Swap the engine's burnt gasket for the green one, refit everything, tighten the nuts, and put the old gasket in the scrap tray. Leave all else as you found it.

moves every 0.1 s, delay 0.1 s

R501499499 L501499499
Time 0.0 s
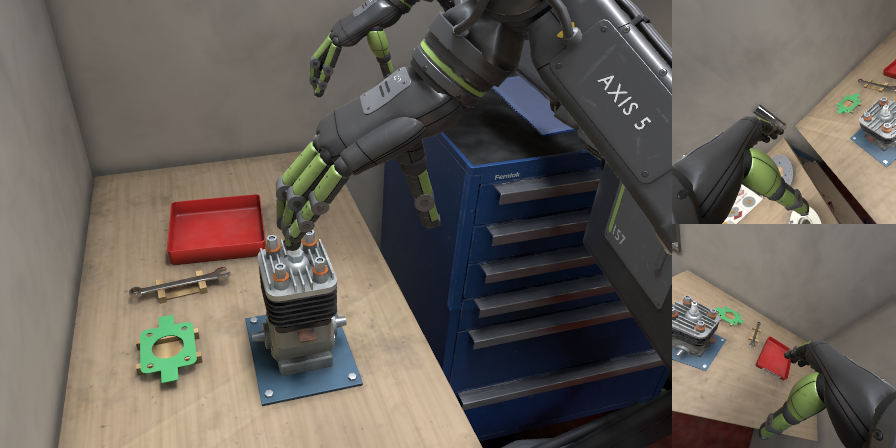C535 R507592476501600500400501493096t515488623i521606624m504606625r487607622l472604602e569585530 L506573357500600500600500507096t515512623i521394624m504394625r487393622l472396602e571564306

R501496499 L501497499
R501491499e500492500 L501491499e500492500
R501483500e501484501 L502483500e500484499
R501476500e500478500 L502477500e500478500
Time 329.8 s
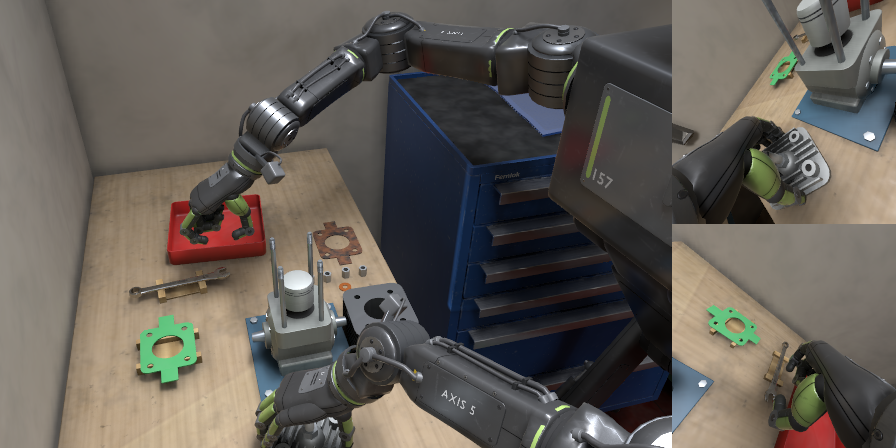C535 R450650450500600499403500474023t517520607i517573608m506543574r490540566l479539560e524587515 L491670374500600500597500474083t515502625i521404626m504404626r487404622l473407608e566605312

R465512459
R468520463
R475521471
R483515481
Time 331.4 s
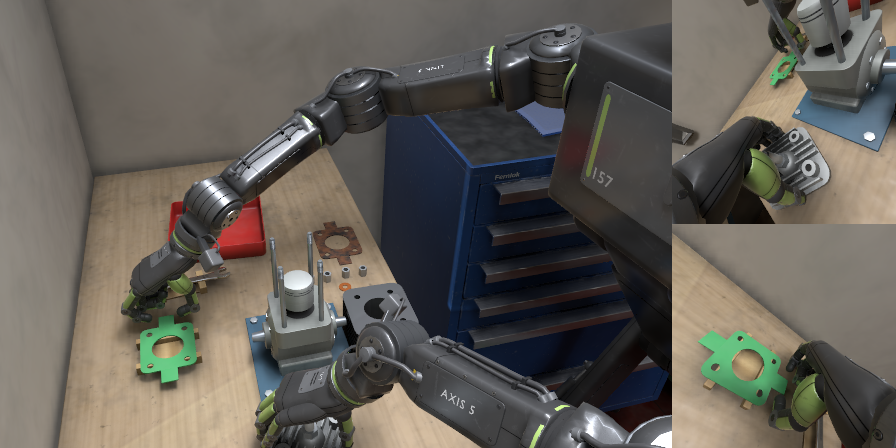C535 R430671426500600498404499474023t517520607i517573608m506544574r490540566l479539560e509600483 L491670374500600500597500474083t515502625i521405626m504404626r487404622l473407608e566604313

R501503500
R502502499
R502501499
hold
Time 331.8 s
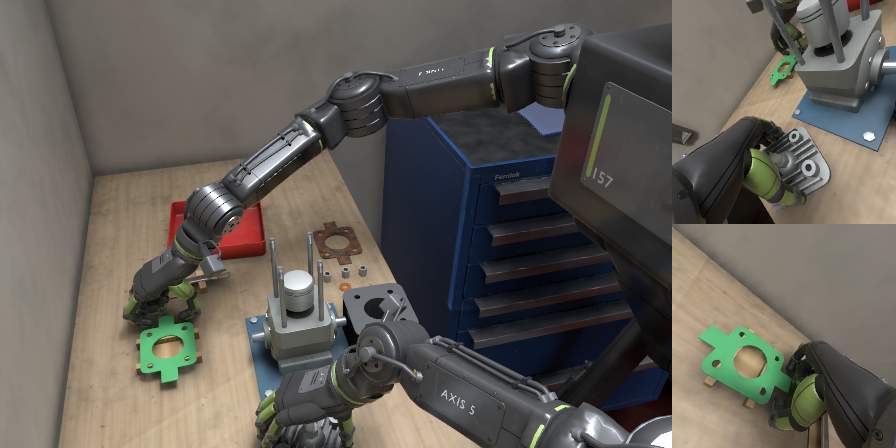C535 R430673426500600498404499474023t517520607i517573608m506544574r490540566l479539560e509602482 L491670374500600500597500474083t515502625i521404626m504404626r487404622l473407608e566604313

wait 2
Rt501506499i501495500
hold
Rt500505500i500495500
Rt500502500i500495500
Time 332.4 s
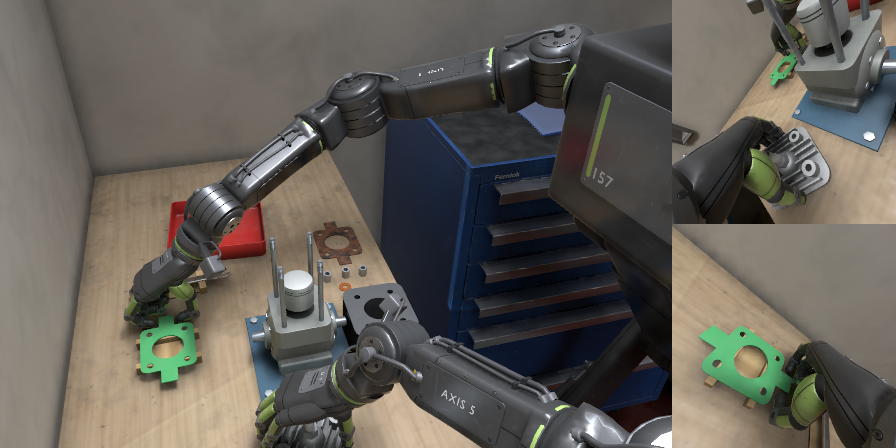C535 R430674426500600498404499474017t517524606i517569608m506544574r490540566l479539560e509602482 L491670374500600500597500474083t515502625i521404626m504404626r487404622l473407608e566604313

Ri500495500
Rt500501500i500495500
Rt500503500i500495500
Rt500504500i500498500
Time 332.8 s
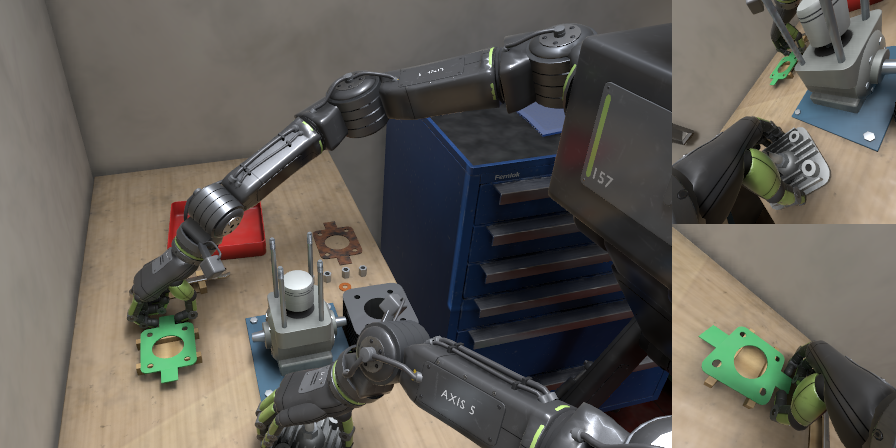C535 R430674426500600498404499474012t517526606i518564608m506543574r490540566l479539560e509602482 L491670374500600500597500474083t515502625i521404626m504404626r487404622l473407608e566604313

Rt500501499i500498499
Rt501503498i501496497m500500498r500500498l500501498
Rt501505498i501494497m500500497r500500497l501500497
Rm500500497l501501497
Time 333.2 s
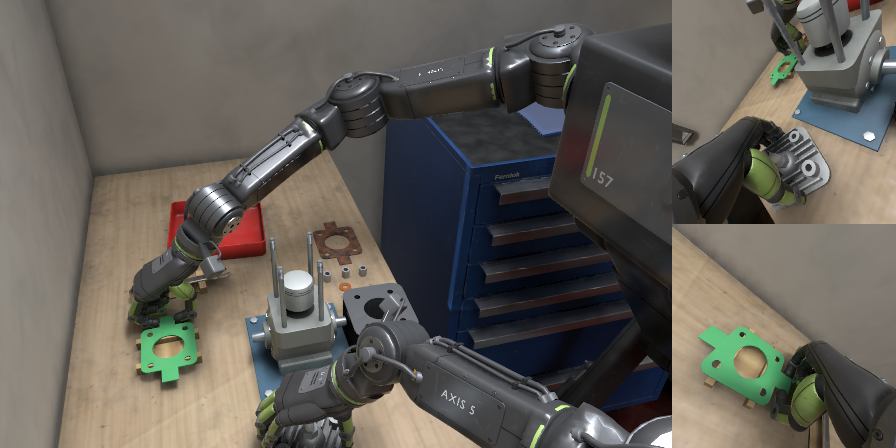C535 R430674426500600498404499474011t517528606i518563608m506543574r490540566l478539559e509602482 L491670374500600500597500474083t515502625i521404626m504404626r487404622l473407608e566604313

Rt500505498i501493497m500500497r500500497l501501497
Rt500505498m500500497r500500497
Ri501494498m500500497l500500498
Rt500502499i501495498m500500497r500500497l500500498 Lt500469500r500506501
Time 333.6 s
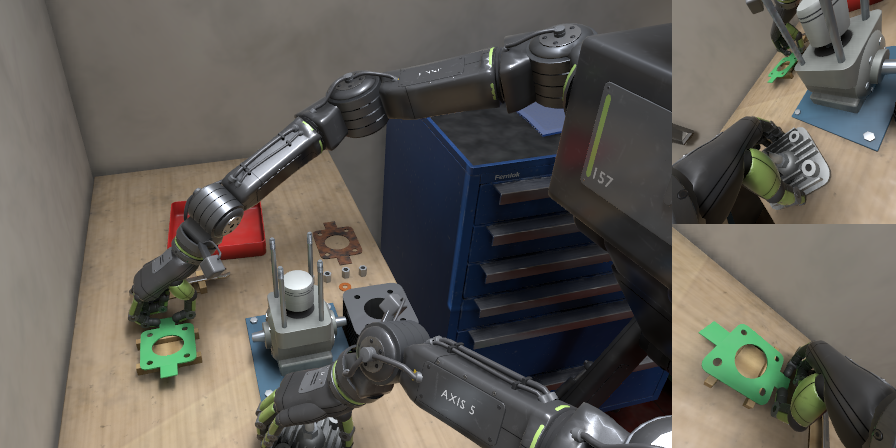C535 R430673426500600498404499474008t518530606i518562608m506544570r490540562l479540555e509602482 L491670374500600500597500474083t515502625i521404626m504404626r487404622l473407608e566604313

hold
R501498500
R501496500r499502500
R502491500
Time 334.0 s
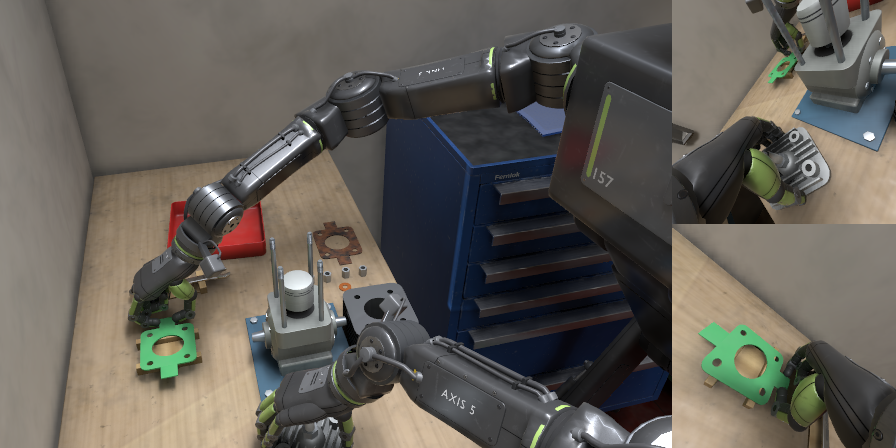C535 R430673426500600498404499474008t518530606i518563608m507544567r490540559l479540553e509602482 L491670374500600500597500474083t515502625i521405626m504404626r487404622l473407608e566604313

R502485499
R503475499
R506465500
R512455500
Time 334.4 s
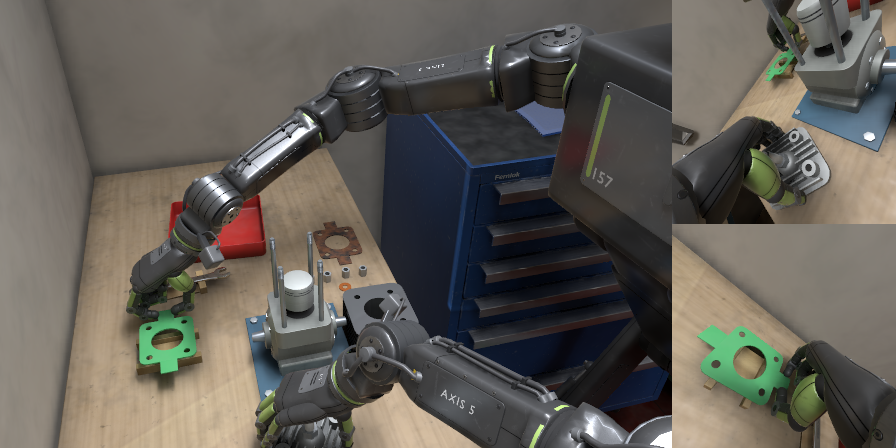C535 R430667426500600498404499474008t518530606i518563608m507544567r490542559l479540553e509599484 L491670374500600500597500474083t515502625i521405626m504404626r487404622l473407608e566604313

R517446500e502475519
R522442500e502473518
R525442500e504477517
R528444500e506480517
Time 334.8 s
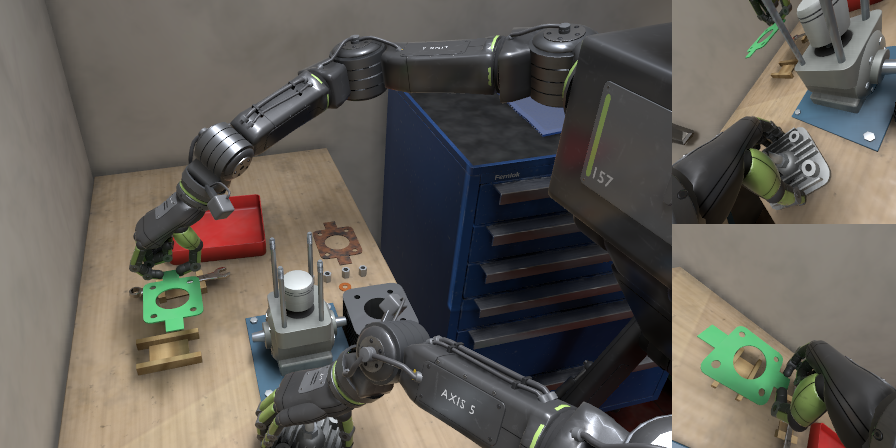C535 R437645426499600498404499474008t518530606i518563608m507544567r490542559l479540553e510589493 L491670374500600500597500474083t515502625i521405626m504404626r487404622l473407608e566604313

R533447500e507480517
R541455500e509483518
R549467500500501499500e510487518
R555480500
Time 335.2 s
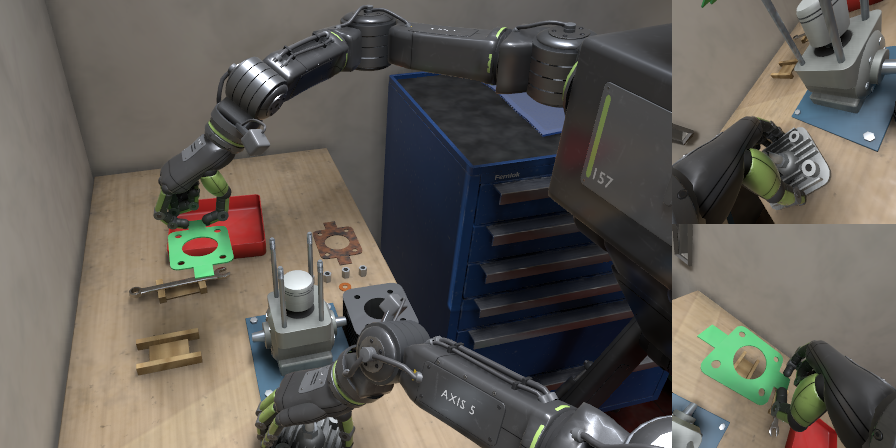C535 R451623427499600498404499473008t518530606i518563608m507544567r490542559l479540553e514581502 L491670374500600500597500474083t515502625i521405626m504404626r487404622l473407608e566604313

R559494501
R555502501
R543506500
R527506499
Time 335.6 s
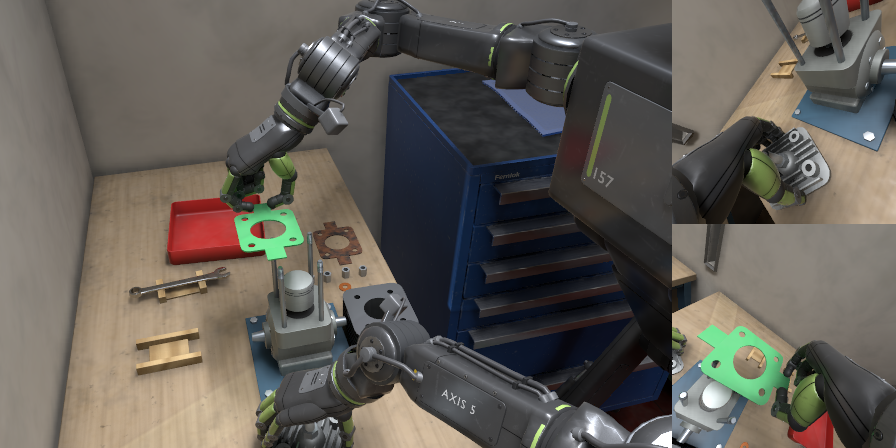C535 R475619428499600498403499474008t518530606i518563608m507544567r490542559l479540553e520579510 L491670374500600500597500474083t515502625i521405626m504404626r487404622l473407608e566604313

R512503499
hold
hold
hold
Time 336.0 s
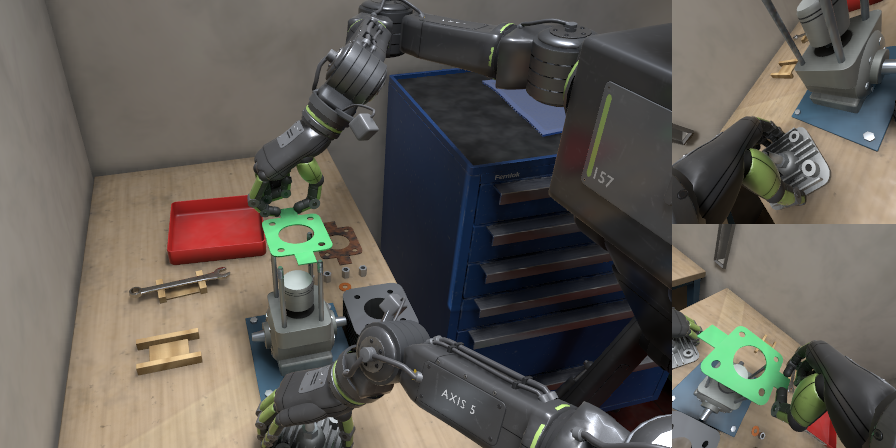C535 R481621428500600498403499474008t518530606i518563608m507544567r490542559l479540553e521580511 L491670374500600500597500474083t515502625i521405626m504404626r487404622l473407608e566604313

R501502500502500500500
R501506500503501500500
R501508499503501500500
R500509500503501500500
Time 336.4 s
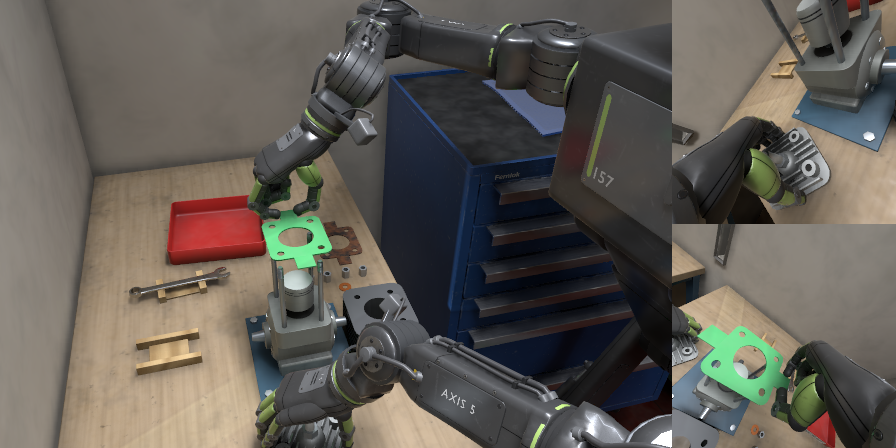C535 R481622428500600500403500474008t518530606i518563608m507544567r490542559l479540553e520580510 L491670374500600500597500474083t515502625i521405626m504404626r487404622l473407608e566604313

R501508500502500500500
R502507499
R502506499
R501506500
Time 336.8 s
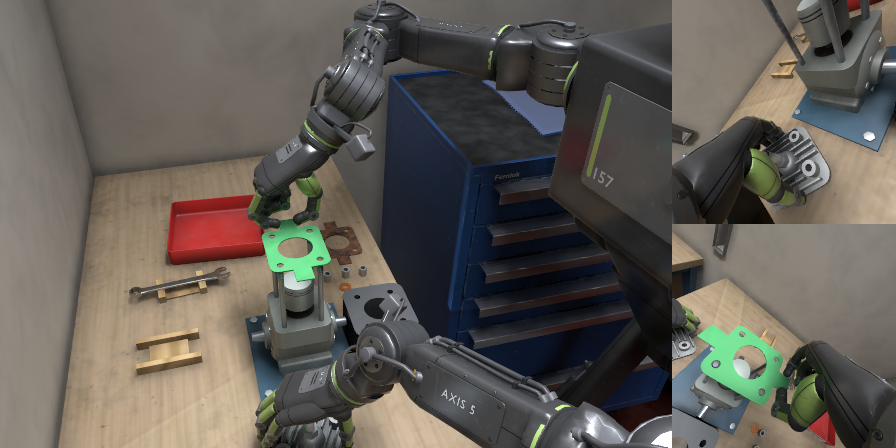C535 R481627428500600503403501475008t518530606i518563608m507544567r490542559l479540553e519581509 L491670374500600500597500474083t515502625i521405626m504404626r487404622l473407608e566604313

R501509500
R501512499
R502514499
R502515500e500503499
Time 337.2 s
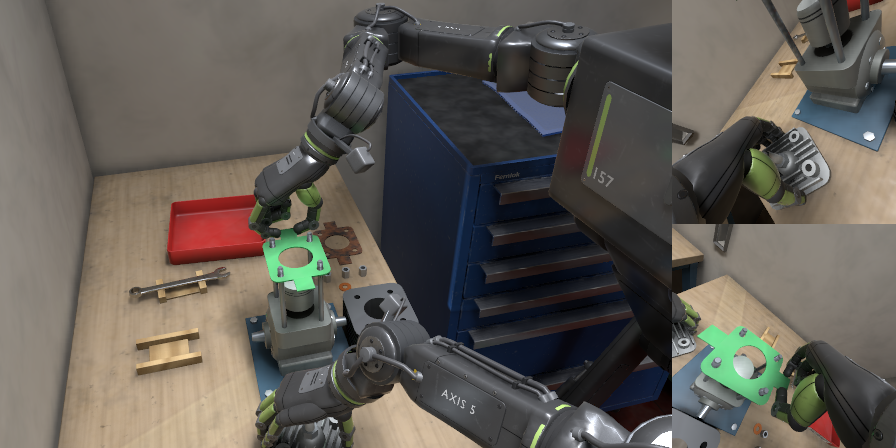C535 R481631428500600503403501475008t518530606i518563608m507544567r490542559l479540553e519583509 L491670374500600500597500474083t515502625i521405626m504404626r487404622l473407608e566604313

R501515500e500502500
R501513499
R502511499
R501508500
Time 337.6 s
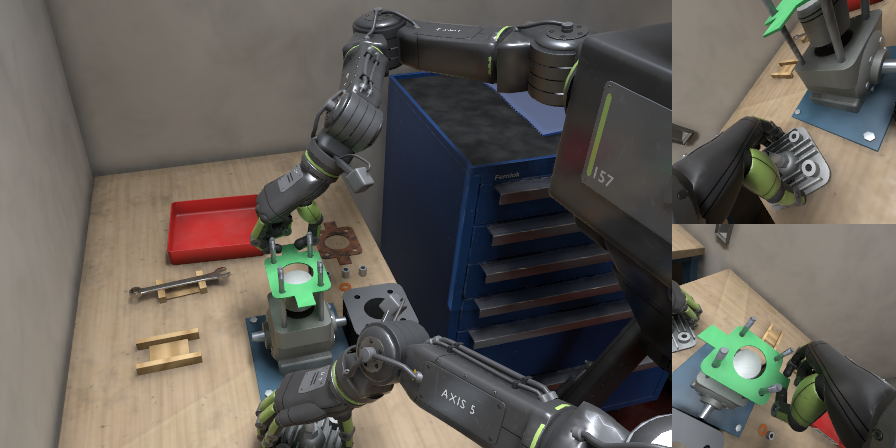C535 R481638428501600504403501475008t518530606i518563608m507544567r490542559l479540553e519585509 L491670374500600500597500474083t515502625i521405626m504404626r487404622l473407608e566604313

R501508500
R501509500
R502511499
R502514499
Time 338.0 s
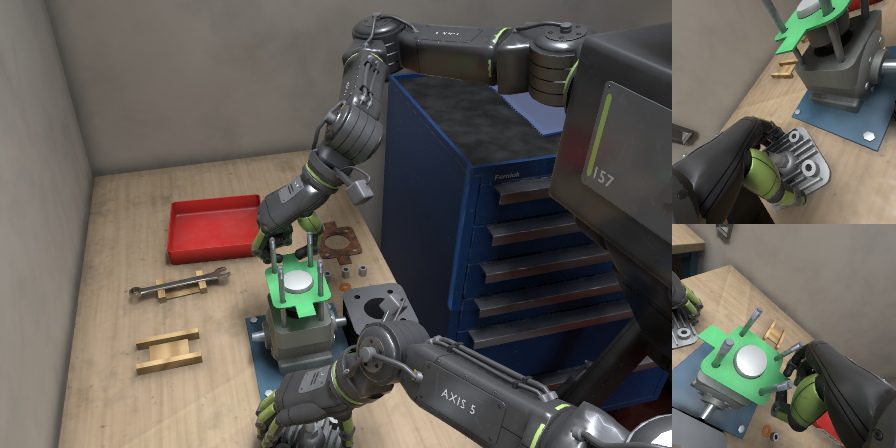C535 R481643428501600504403501475008t518530606i518563608m507544567r490542559l479540553e519587509 L491670374500600500597500474083t515502625i521405626m504404626r487404622l473407608e566604313

R501516500
R501515500
R502513499
R501509499
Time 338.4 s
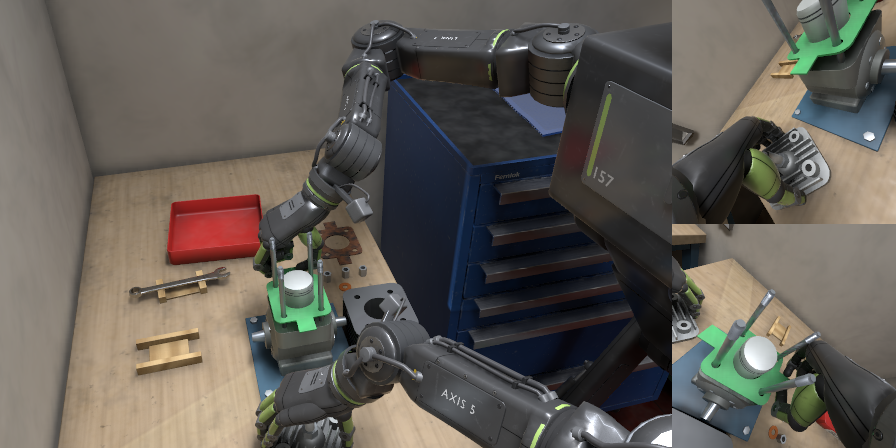C535 R481650428501600503403501475008t518530606i518563608m507544567r490542559l479540553e519590508 L491670374500600500597500474083t515502625i521405626m504404626r487404622l473407608e566604313

R501505500
R501502500
hold
hold
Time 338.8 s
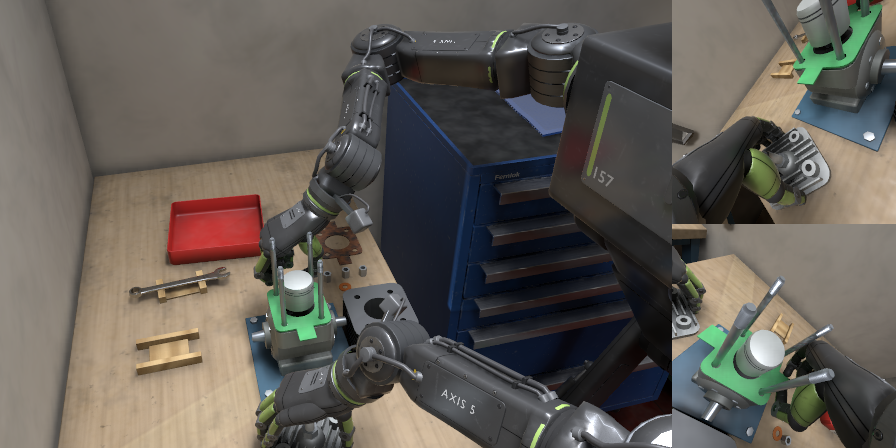C535 R481654428500600504403501475008t518530606i518563608m507544567r490542559l479540553e520591508 L491670374500600500597500474083t515502625i521405626m504404626r487404622l473407608e566604313

R502499499 Lt499469500i499515501r501505500
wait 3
R501498499500501500500t500501500i500497499
Rt499500500i500499500 L501498500500501500500
Rt500498500i500502500
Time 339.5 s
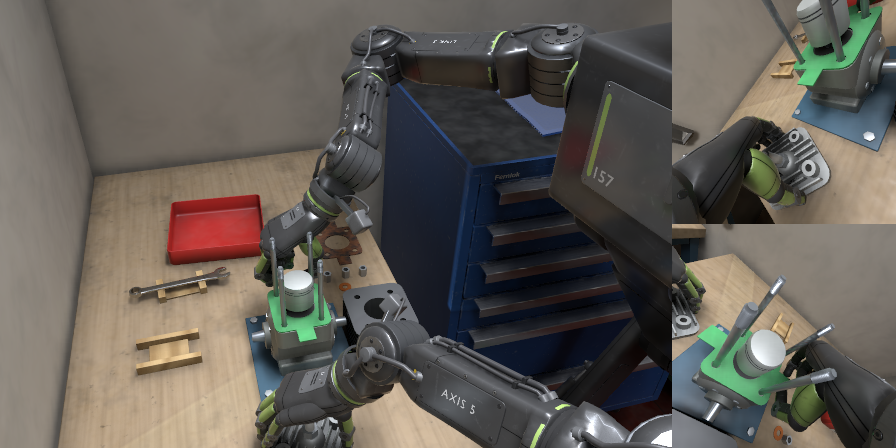C535 R481654428501600503403501476008t518530607i518563608m507544567r490542559l479540553e519591508 L491670374500600500596500474083t515502625i521405626m504404626r488404622l473407608e566604313

R501498500500499501500t500495500i500505500 L501497499500499500500
R501497502t500490501i499511500m500500502r500500502l500500502 L501496499
R501496503t499490501m500500504r500498503l500499504 L502494500
R500493505t499495500m500500506r500498503 L502490500500501500500
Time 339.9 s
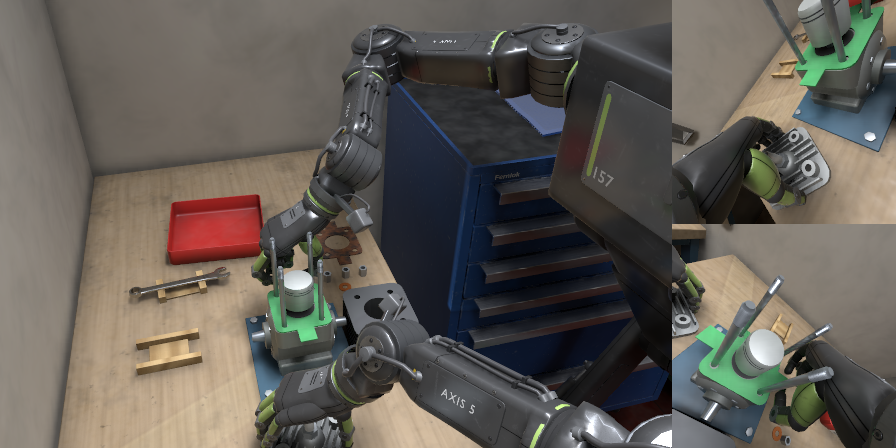C535 R481653429500600503403501475019t517523607i517570608m507544568r490542560l478540554e520591508 L491670374500600500597500474083t515502625i521405626m504404626r488404622l473407608e566604313

R500490508t499500499i499501499r500499503l501499504 L502487499500502500500
R502484511m500500503l500500502 L503482498500503500500
R505479513m500500502r500500502 L504478497500505500500
R510477514500496500500r500500502l500500501 L504476496500507500500
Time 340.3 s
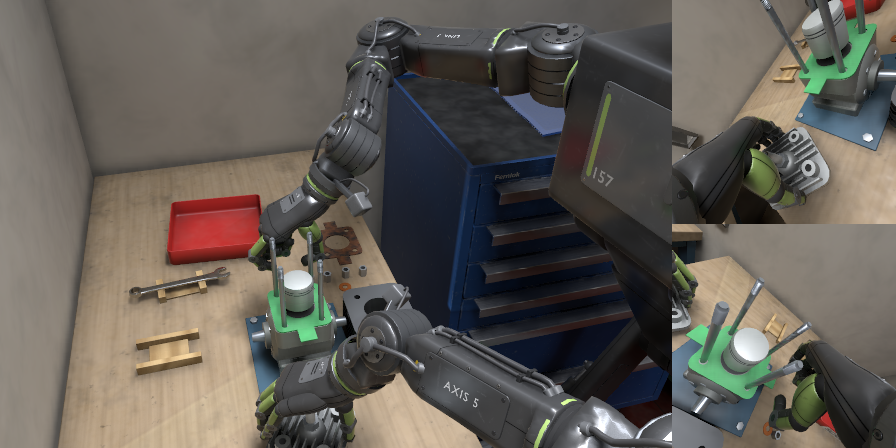C535 R481648433500600503403501475023t516520607i517573607m507543573r490540564l478539559e522589512 L492664373500600500596499471083t515502625i521405626m504404626r488404622l473407608e566601311

R516478513500489500500 L505476495500508500500
R526483509500476499500 L505476496500508500500
R535489504499464499500 L505476496500507500500
R539492501499458499500 L505476496500507500500
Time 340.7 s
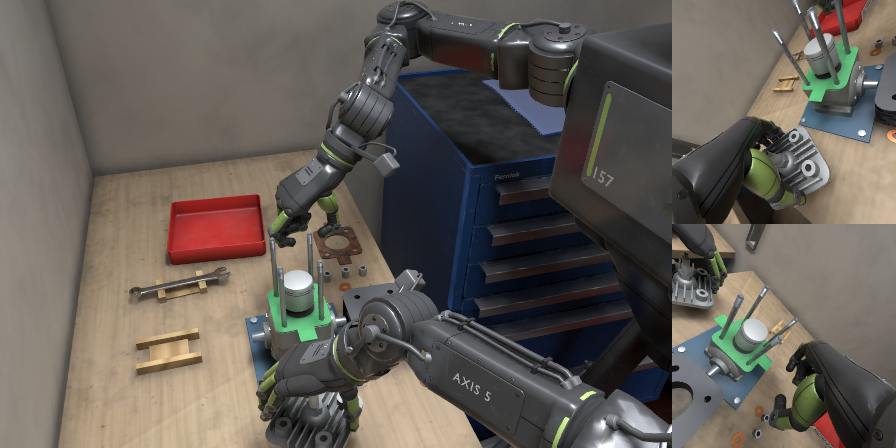C535 R489640438499600503413501451022t516521606i517573607m507543574r490540566l478539559e531584521 L494654372500600500591499459083t515502625i521405626m504404626r488404622l473407608e568595307

R540493499499456499500 L505476495501507500500e503485493
R537496492498455499500 L504480496501506500500e503487494
R534500483498455499500 L503486497500504500500e501491497
R528507471499455498500 L502492498500502500500
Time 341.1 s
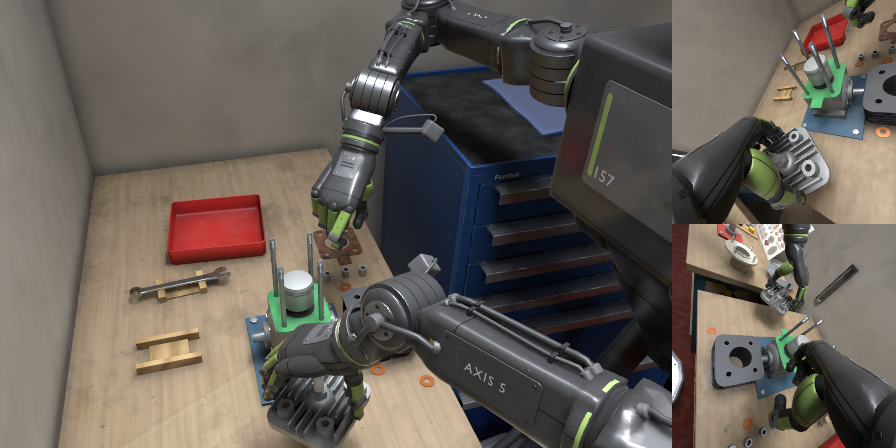C535 R505638436498600500462499408022t516521606i517573607m507543574r490540566l478539559e542581529 L495646370500600500587500451083t515502625i521405626m504404626r488404622l473407608e569590304

R523512462500457498500e459508470 L501496499500501500500
R517511465500465498500
R512507474500475499500 L501498499
R508503487499487500500
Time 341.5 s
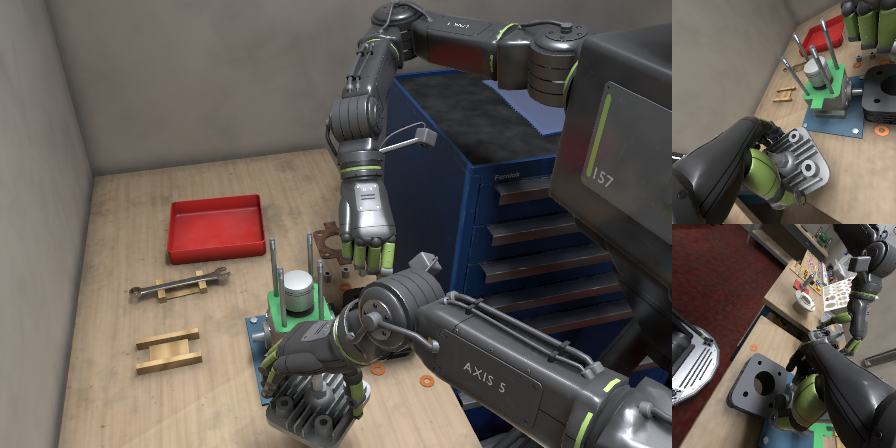C535 R514643422500600499518499402022t516521606i517573607m507543574r490540566l478539559e528584519 L495645370501600500586500449083t515502625i521405626m504404626r488404622l473407608e570588304

R505500497499496500500
hold
R501499500
hold
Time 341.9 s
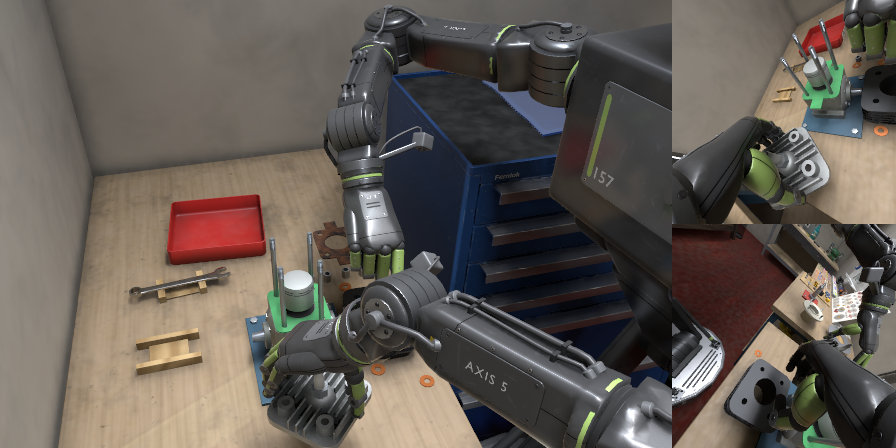C535 R516643420500600499526499403022t516521606i517573607m506543574r490540566l478539559e525585516 L496645370500600500586500449083t515502625i521405626m504404626r488404622l473407608e570588303

Lt500469500r500506501
R501499499
R501499499 L501499499
hold
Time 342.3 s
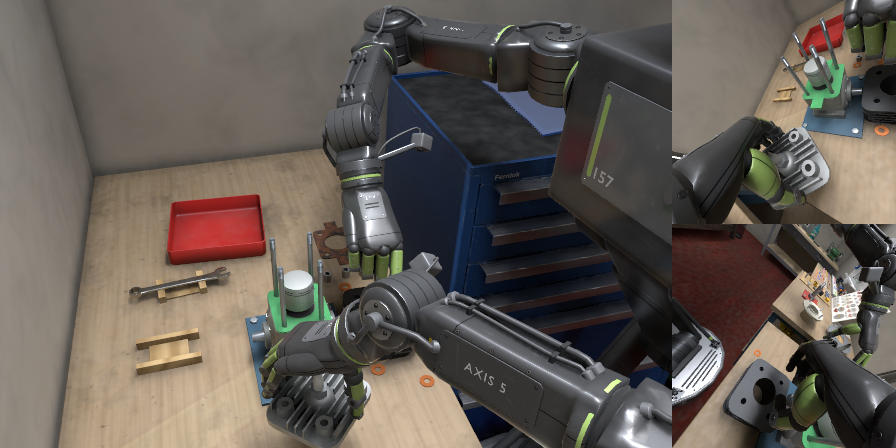C535 R515643420500600499526499403022t516521606i517573607m506543574r490540566l478539559e525585516 L495645370500600500586500449083t515502625i521405626m504404626r487404622l473407608e570588304

L501498500r500505500
hold
hold
Rt500499502i500503502m500500501
Rt501490510i500513505m499504513r500500506l501500501
